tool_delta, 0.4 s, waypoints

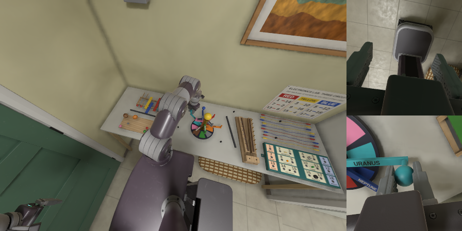R 158 824 558, 0 100 0, -71 0 70, 27. L -507 610 -100, 0 100 0, 26 0 97, 94. Base. Head -75 58. Camera 922, 0 85 53, 100 0 0

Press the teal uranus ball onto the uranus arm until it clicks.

R501499509500500500473 L500500500
